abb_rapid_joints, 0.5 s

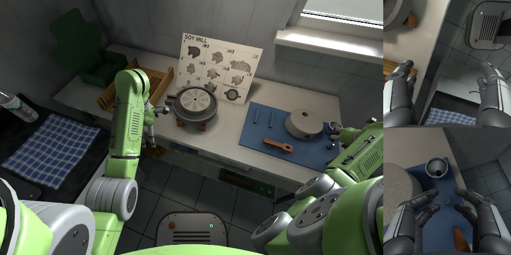R joints 55 -4 71 29 31 -77 93, 453 -665 93, 42 -34 -84, -62 -79 0, 29, tips 19 -23 146, 18 23 146, -18 22 147, -18 -23 147. L joints -4 -26 89 52 114 154 120, 466 168 160, 0 0 -100, -100 -2 0, 126, tips 18 74 147, 18 -74 147, -18 -74 147, -18 74 147. Torso joints 671. Base. Camera 102 -2 754, 53 0 -85, 0 -100 0
T_ROB_R: MoveAbsJ [55.1,-3.6,71.1,28.9,31.4,-76.9,93.0], vmax, fine, tool0;
T_ROB_R: g_MoveTo 29.4;
T_ROB_R: Set_thumb [18.7,-22.9,146.5];
T_ROB_R: Set_index [18.4,22.5,146.3];
T_ROB_R: Set_middle [-18.4,22.3,146.6];
T_ROB_R: Set_ring [-18.4,-22.7,146.5];
T_ROB_L: MoveAbsJ [-4.2,-25.7,89.4,51.7,114.4,154.5,119.7], vmax, fine, tool0;
T_ROB_L: g_MoveTo 126.1;
T_ROB_L: Set_thumb [18.4,74.0,146.6];
T_ROB_L: Set_index [18.4,-74.1,146.5];
T_ROB_L: Set_middle [-18.4,-74.1,146.5];
T_ROB_L: Set_ring [-18.4,74.1,146.5];
Set_torso [671.1];
Set_base [0.0,0.0,0.0];

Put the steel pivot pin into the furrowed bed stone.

T_ROB_R: MoveAbsJ [54.8,-1.0,67.1,27.5,30.1,-73.4,91.9], vmax, fine, tool0;
T_ROB_R: g_MoveTo 21.5;
T_ROB_R: Set_thumb [18.7,-19.9,146.0];
T_ROB_R: Set_index [18.4,18.5,145.8];
T_ROB_R: Set_middle [-18.4,18.9,145.6];
T_ROB_R: Set_ring [-18.4,-19.2,145.5];
T_ROB_L: MoveAbsJ [-4.3,-25.6,89.4,51.7,114.4,154.5,119.7], vmax, fine, tool0;
Set_base [0.1,0.1,0.0];
